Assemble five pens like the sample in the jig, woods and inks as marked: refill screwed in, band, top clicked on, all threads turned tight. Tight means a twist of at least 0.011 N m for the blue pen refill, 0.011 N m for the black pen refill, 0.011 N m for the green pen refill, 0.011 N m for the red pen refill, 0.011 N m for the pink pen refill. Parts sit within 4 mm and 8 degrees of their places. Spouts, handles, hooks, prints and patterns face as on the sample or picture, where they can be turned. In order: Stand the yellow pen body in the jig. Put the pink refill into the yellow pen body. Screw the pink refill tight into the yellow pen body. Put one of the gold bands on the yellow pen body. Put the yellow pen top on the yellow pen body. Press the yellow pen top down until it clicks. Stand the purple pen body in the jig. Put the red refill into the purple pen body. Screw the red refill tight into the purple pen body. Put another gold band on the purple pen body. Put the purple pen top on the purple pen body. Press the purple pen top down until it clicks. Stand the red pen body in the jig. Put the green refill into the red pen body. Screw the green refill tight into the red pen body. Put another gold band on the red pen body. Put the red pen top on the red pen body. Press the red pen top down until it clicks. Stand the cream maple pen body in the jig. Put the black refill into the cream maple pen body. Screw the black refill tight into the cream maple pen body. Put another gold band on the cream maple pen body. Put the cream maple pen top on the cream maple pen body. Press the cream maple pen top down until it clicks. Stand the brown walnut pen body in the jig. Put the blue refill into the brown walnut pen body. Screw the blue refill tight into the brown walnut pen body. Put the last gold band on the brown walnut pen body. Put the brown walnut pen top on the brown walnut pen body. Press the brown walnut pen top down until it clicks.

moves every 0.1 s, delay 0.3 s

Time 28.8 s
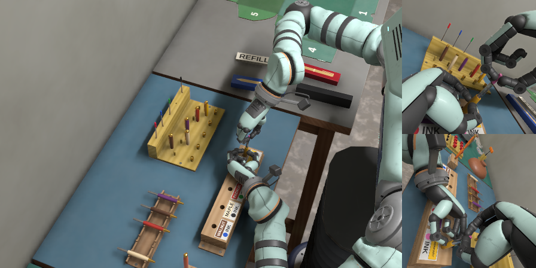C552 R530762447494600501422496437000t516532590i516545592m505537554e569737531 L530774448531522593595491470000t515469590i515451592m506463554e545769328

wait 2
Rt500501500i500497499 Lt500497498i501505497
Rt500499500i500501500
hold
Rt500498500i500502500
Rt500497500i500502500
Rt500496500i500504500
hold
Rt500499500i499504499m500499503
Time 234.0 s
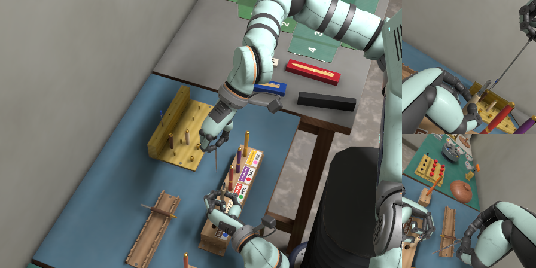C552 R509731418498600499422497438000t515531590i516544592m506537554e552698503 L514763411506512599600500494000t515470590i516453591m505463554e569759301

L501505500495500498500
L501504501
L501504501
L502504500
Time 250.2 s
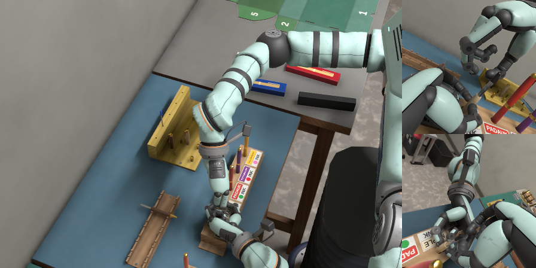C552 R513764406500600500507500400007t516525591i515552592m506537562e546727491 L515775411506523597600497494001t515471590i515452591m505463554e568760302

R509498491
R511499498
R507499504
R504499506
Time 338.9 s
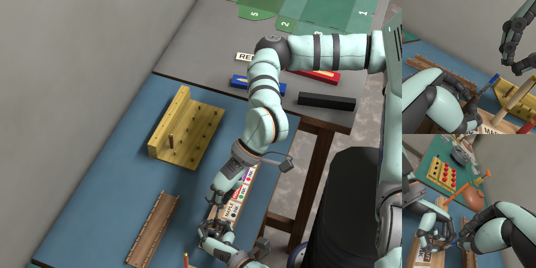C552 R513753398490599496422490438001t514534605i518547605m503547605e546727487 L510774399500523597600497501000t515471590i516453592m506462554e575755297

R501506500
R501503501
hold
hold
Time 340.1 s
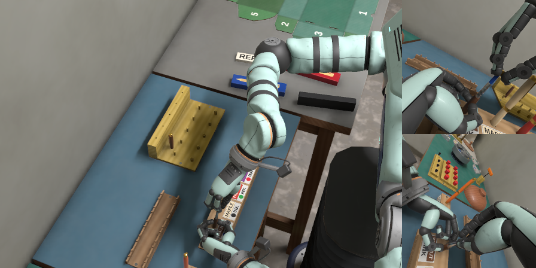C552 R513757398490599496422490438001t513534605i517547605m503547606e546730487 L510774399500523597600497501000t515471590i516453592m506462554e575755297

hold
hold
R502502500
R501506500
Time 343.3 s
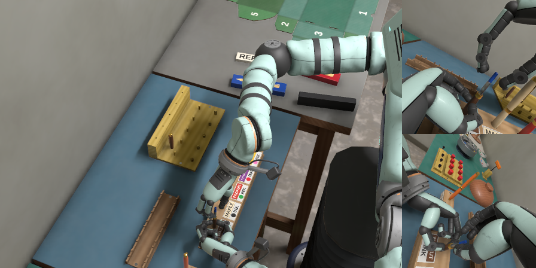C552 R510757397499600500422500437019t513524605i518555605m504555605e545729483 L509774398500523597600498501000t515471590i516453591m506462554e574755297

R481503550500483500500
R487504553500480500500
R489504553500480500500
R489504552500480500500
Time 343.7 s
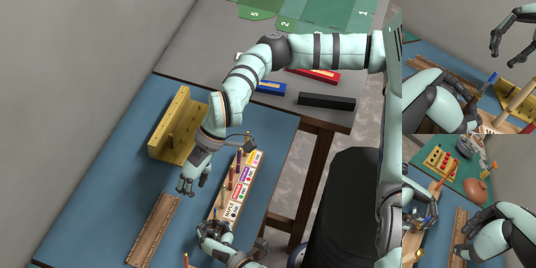C552 R498754410500600500431500428019t513524605i518555605m504555605e546728489 L509774398500523597600497501000t515471590i516453591m506462554e574755297

R489505552501480500500
R488505553501479501500
R488505552500479501500
R489509548501482500500
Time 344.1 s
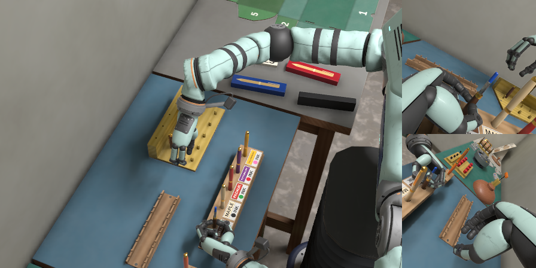C552 R492757433500600500456500410019t513524605i518555605m504555605e550733503 L509774399500523597600497501000t515471590i516453591m506462554e574755297

R490513540501485500500
R491516524501491500500
R494517510501497500500
R498510503
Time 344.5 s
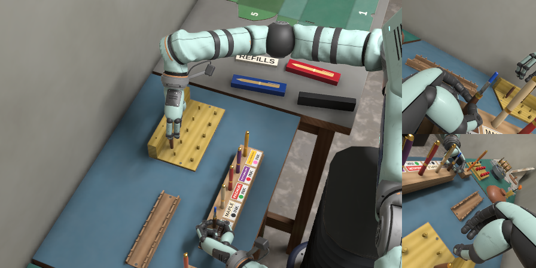C552 R486761455500600500483500401019t513524605i518555605m504555605e552734507 L509774399500523597600497501000t515471590i516453591m506462554e574755297

hold
hold
hold
R500503500
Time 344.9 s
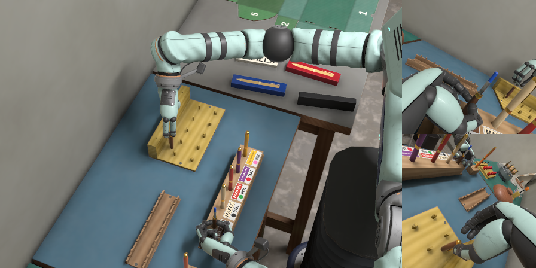C552 R483767460500600500489500401019t513524605i518555605m504555605e551736505 L509774398500523597600497501000t515471590i516453591m506462554e574755297

R500509500
R501511500
R501511501
R501510501
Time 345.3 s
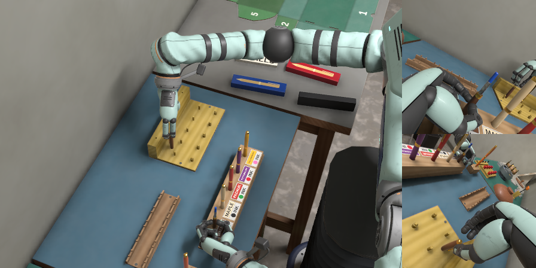C552 R483768460500600500489500401019t513524605i518555605m504555605e551736504 L509774398500523597600497501000t515471590i516453591m506462554e574755297

R502509500
R502505500
hold
hold
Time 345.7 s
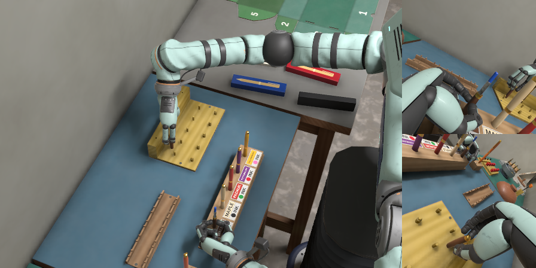C552 R483774460500600500489500401019t513524605i518555605m504555605e552739503 L509774399500523597600497501000t515471590i516453591m506462554e574755297

hold
Rt500506500i500496500m500496500
hold
Ri500496500m500496500
Rt500505500i500495500m500496500
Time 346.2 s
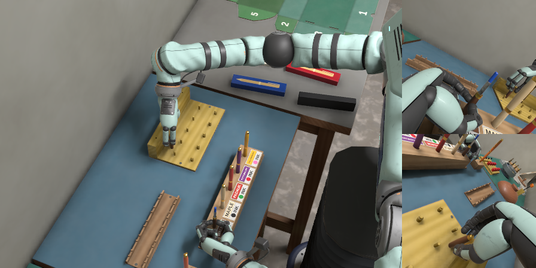C552 R483775459500600500489500401019t513524605i518555605m504555605e552740503 L509774398500523597600497501000t515471590i516453591m506462554e574755297

Rt500505500m500496500
Rt500505500i500495500m500496500
Rt500501500i500495500m500499500
Rt500503499i500499500
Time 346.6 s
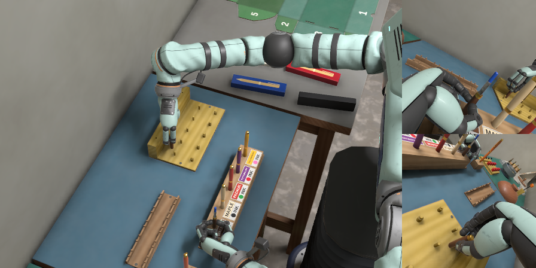C552 R483775459500600500489500401007t513530605i518549605m504550605e552740503 L509774398500523597600497501000t515471590i516453591m506462554e574755297

Rt500507497i500497498m500498499
Ri500499499
Rt500506498i500498499m500497499
Rt500504499
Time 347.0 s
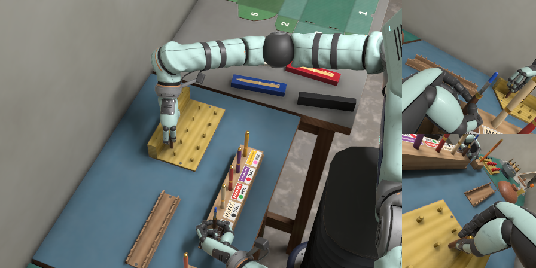C552 R483775459500600500489500401004t513532605i518547606m504549605e552739503 L509774398500523597600497501000t515471590i516453591m506462554e574755297

Ri499497499
hold
hold
R502490501t500505499
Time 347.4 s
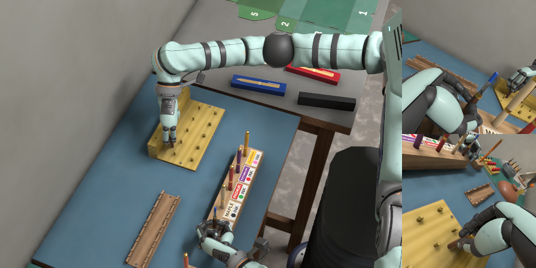C552 R483775459500600500489500401002t513533604i518547605m504549606e552740503 L509774398500523597600497501000t515471590i516453591m506462554e574755297

R502480501
R502468500
R502459497500501500500
R506460483500509500500
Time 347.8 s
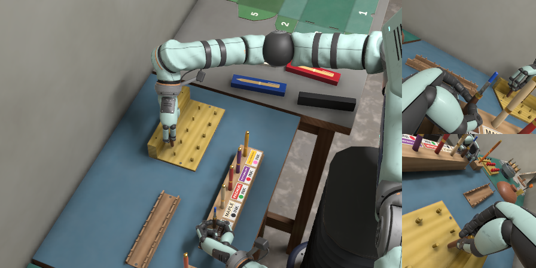C552 R483772460500600500489500401003t513532605i517547605m504549605e552739504 L509774398500523597600497501000t515471590i516453591m506462554e574755297

R510465466500518500500
R513474455500524500500
R515481449499527501500t501507498i500497499m500497499
R515484446499528501500
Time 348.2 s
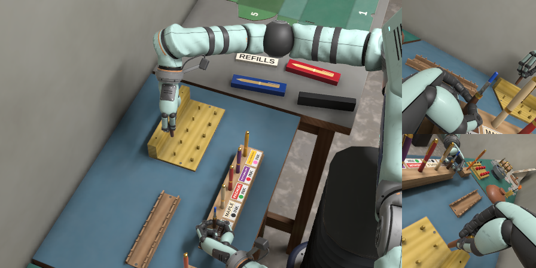C552 R484756454500600501479501402002t513533605i517547605m504549606e551732505 L509774398500523597600497501000t515471590i516453591m506462554e574755297

R515484445499529500500m500496498
R516484446499529500500t500506498i500496499e490480472
R516484447499529500500
R517484448499529500500
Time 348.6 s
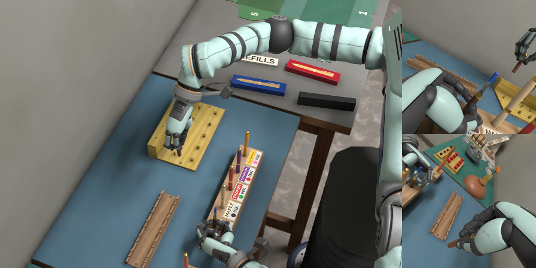C552 R490748431500600501441501419002t513533605i518547605m503549606e549727503 L509774399500523597600497501000t515471590i516453591m506462554e574755297

R519486451499528501500
R525493462499525501500
R530499475499522500500
R527504486499517500500
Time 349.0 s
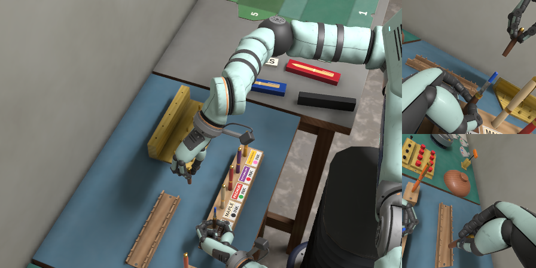C552 R497742407500600501412501452001t513533605i518546605m503548605e546715488 L509774398500523597600497501000t515471590i516453591m506462554e574755297

R520506492499512500500
R511504497
hold
R502499501500500500500
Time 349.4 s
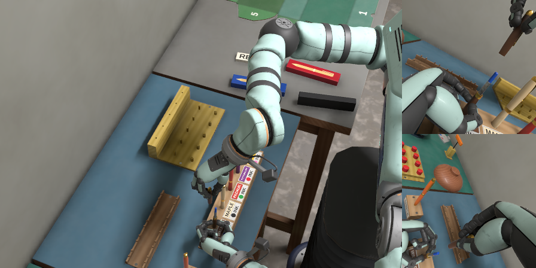C552 R508743397500600500402500480001t513533605i518546605m503548605e546706476 L509774398500523597600498501000t515471590i515453591m506462554e574755297

hold
hold
R502501503498500500500
R503504505495500500500
R503506506494500500500
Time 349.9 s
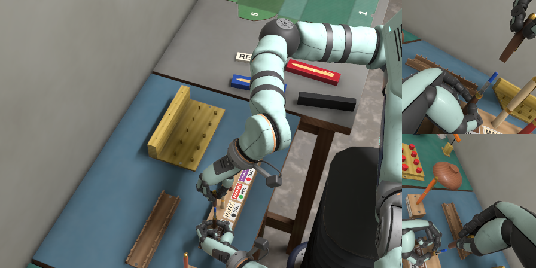C552 R510744396500600500401500483001t513533605i518546605m503548605e546705474 L509774398500523597600497501000t515471590i516453591m506462554e574755297

R503505505494500500500
R502502503
hold
hold
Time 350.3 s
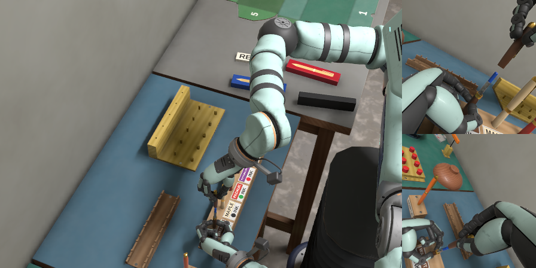C552 R510746397500600494401499483001t513533605i518546605m503548605e546708478 L509774398500523597600497501000t515471590i516453591m506462554e574755297

hold
hold
R501499501
hold
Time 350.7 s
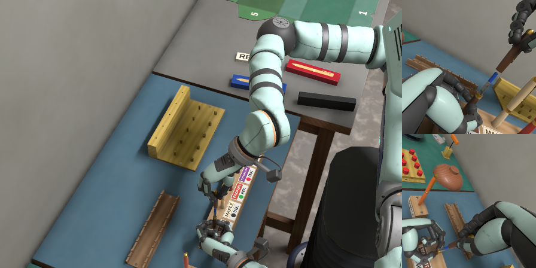C552 R510747398500600491401498483001t513533605i518546605m503548605e545709480 L509774398500523597600497501000t515471590i516453591m506462554e574755297

R501499501
hold
hold
R501500501499500500500
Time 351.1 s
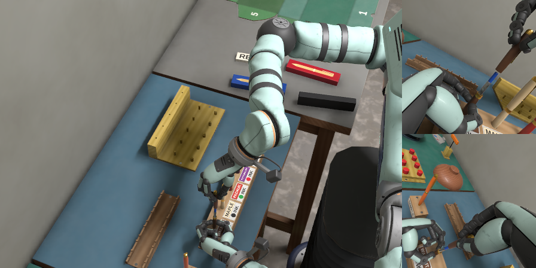C552 R510747398500600491401498483001t513533605i518546605m503548605e545709480 L509774398500523597600497501000t515471590i516453591m506462554e574755297

R501501501
R501502501499500500500
hold
R502500501
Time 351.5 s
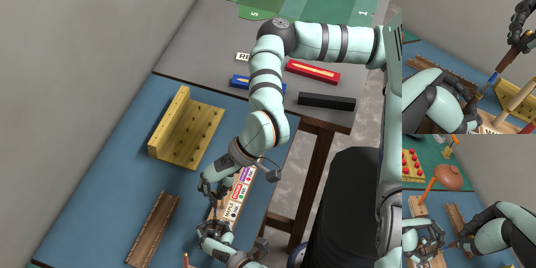C552 R510747398500600491401498483001t513533605i518546605m503548605e545710480 L509774398500523597600497501000t515471590i515453591m506462554e574755297

hold
hold
hold
R501500501499507500500
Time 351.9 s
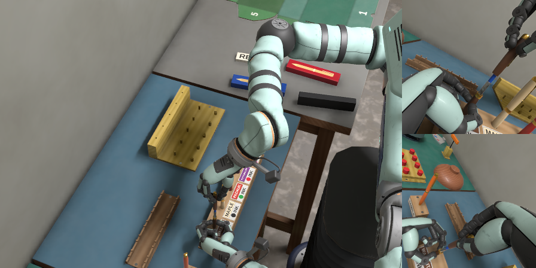C552 R510749398500600490401498483001t513533605i518546605m503548605e545710481 L509774398500523597600497501000t515471590i516453591m506462554e574755297

R501501501499514500500
R501501500499516500500 L501498500
R501502500500515499500
R501503499501513499500
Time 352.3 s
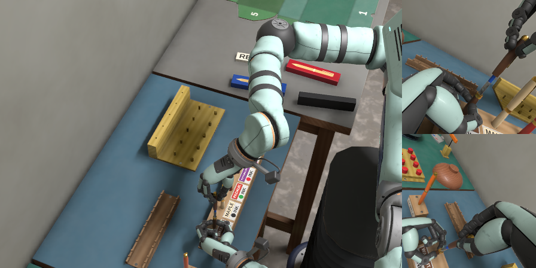C552 R510749398500599490401498487001t513533605i518546605m503548605e545710480 L509774399500523597600497501000t515471590i516453591m506462554e574755297

R500505499501510499500
R500506498502505499500
R500506497503501499500 L501498500
R501506498
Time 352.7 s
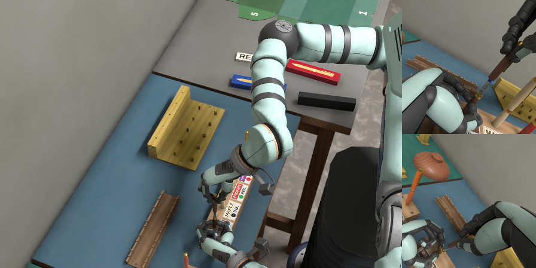C552 R510751398499599490401500510001t513533605i518546605m503548605e546706474 L509774398500523597600497501000t515471590i515453591m506462554e574754297

R501505500501500500500
hold
R501501501 Lt500497499i501505498
hold
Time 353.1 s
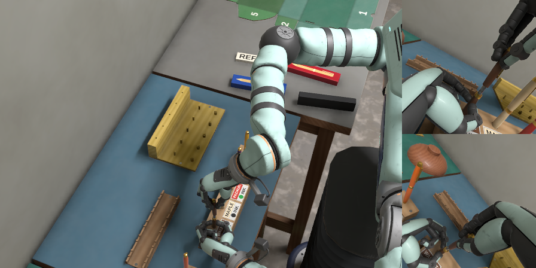C552 R509754396500600493401501515001t513533605i518546605m503548605e546707470 L509774398500523597600497501000t515471590i515453591m506462554e574754297

hold
R501498501
hold
hold
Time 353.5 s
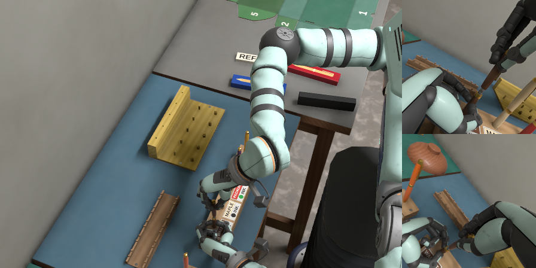C552 R509755396500600493401501515001t513533605i518546605m503548605e546707470 L509774398500523597600497501000t515471590i516453592m506462554e574754297

R502499501
R502498501
hold
hold
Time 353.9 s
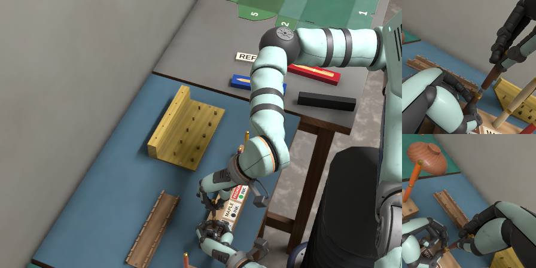C552 R509755396500600493401501515001t513533605i518546605m503548605e546707470 L509774398500523597600497501000t515471590i516453592m506462554e574754297

hold
Rm501497499
Rt500503499i500499499m500499499
Rt500499500i500501500m499500500
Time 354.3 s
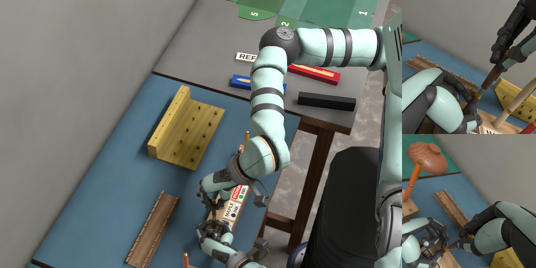C552 R509754397500600493401501515001t513533605i518546605m503548605e546707470 L509774398500523597600497501000t515471590i516453592m506462554e574754297

Rm500501500
Rt500499500i500502500m500502500
Rt500498500i500502500m500503500
Rt500497500i500504500m500504500
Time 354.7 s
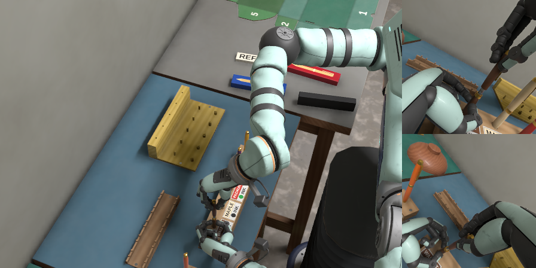C552 R509754397500600493401501515003t513532605i518547605m503548605e546707470 L509774398500523597600497501000t515471590i516453592m506462554e574754297

Rt500492499i500506500m500505500
Rt500494499m500503500
hold
Rt500499500
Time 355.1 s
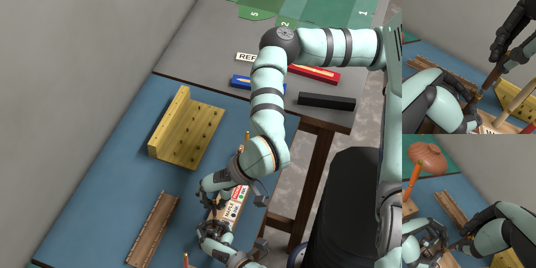C552 R509754397500600493401501515009t513529605i518550605m503552605e546707470 L509774398500523597600497501000t515471590i516453592m506462554e574754297

R501494500
R502487500
R501482501501498499500
R498480500502494496500
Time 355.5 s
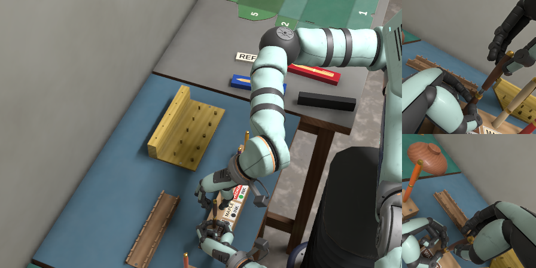C552 R509754397500600493401501515017t513524604i518554605m503554605e546707470 L509774398500523597600497501000t515471590i516454592m506462554e574754297

R493486499503487492500 L501499501
R488494499504480487500
R489498500503483489500
R496499500501492495500
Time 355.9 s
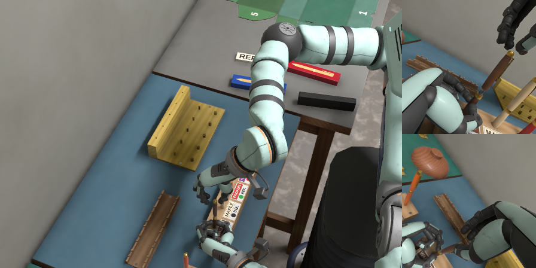C552 R508747396505600496400505508017t513524604i518554605m503554605e547704470 L509774398500523597600498501000t515471590i516454592m506462554e574754297

hold
hold
R502498501500500501500
hold
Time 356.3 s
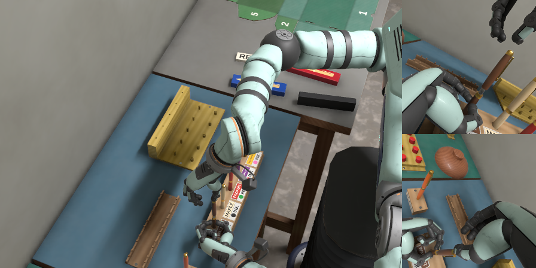C552 R505747396518598502402518489017t513524604i518554605m503554605e546707468 L509774398500523597600497501000t515471590i516454592m506462554e574754297

R501499501
R501501502 L501498501500497500500
R502502503 L502498500500495500500
R502500502 L502498500500494500500
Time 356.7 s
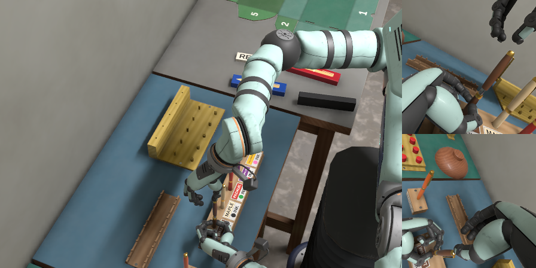C552 R505747396517598502402517489017t513524604i518554605m503554605e546707468 L509774398500523597600497501000t515471590i516454592m506462554e574754297

L502498501500494501500
R502499501
R502502502
R501504502
